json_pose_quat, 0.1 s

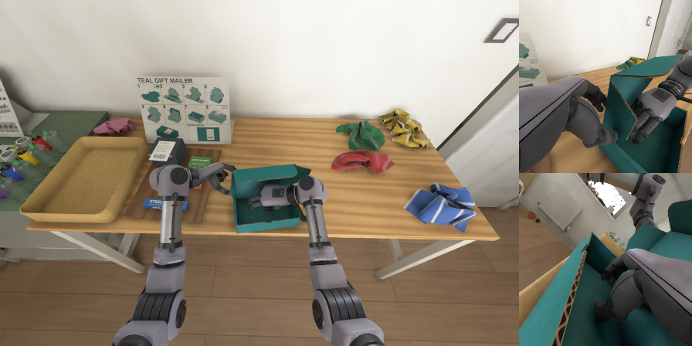R 605 -3 844, 17 42 -89, -2 91 42, 41, tips 15 21 120, 23 76 125, 5 77 126, -11 40 66, -27 37 60. L 638 92 946, -13 -62 -77, -91 38 -15, 44, tips 13 -18 124, 23 -77 125, 5 -77 125, -11 -40 66, -27 -38 59. Base. Head 0 52. Camera 236 0 1529, 62 0 -79, 0 -100 0
{"right": {"position": [0.605, -0.003, 0.844], "rotation": [0.084, 0.007, 0.973, 0.214], "gripper": 0.041, "thumb": [0.015, 0.021, 0.120], "index": [0.023, 0.076, 0.125], "middle": [0.005, 0.077, 0.126], "ring": [-0.011, 0.040, 0.066], "little": [-0.027, 0.037, 0.060]}, "left": {"position": [0.638, 0.092, 0.946], "rotation": [0.233, 0.502, -0.796, 0.244], "gripper": 0.044, "thumb": [0.013, -0.018, 0.124], "index": [0.023, -0.077, 0.125], "middle": [0.005, -0.077, 0.125], "ring": [-0.011, -0.040, 0.066], "little": [-0.027, -0.038, 0.059]}, "base": [0.000, 0.000, 0.000], "head": [-0.001, 0.907]}

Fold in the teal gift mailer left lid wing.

{"right": {"position": [0.603, -0.004, 0.836], "rotation": [0.083, 0.006, 0.973, 0.217], "gripper": 0.056, "thumb": [0.012, 0.006, 0.121], "index": [0.023, 0.077, 0.125], "ring": [-0.012, 0.040, 0.066], "little": [-0.027, 0.038, 0.059]}, "left": {"position": [0.634, 0.084, 0.945], "rotation": [0.250, 0.508, -0.790, 0.236], "gripper": 0.046, "thumb": [0.015, -0.016, 0.124]}}
